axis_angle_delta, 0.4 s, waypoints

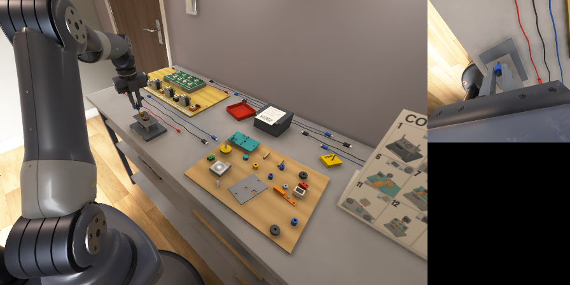R 478 365 105, -1 -1 -100, 95 -33 0, 14. Base. Camera 99 -297 522, 60 44 -67, 59 -81 0

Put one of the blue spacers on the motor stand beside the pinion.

position: 0.0 0.0 -2.6; gripper: 0.9
base: 0.0 0.0 0.0
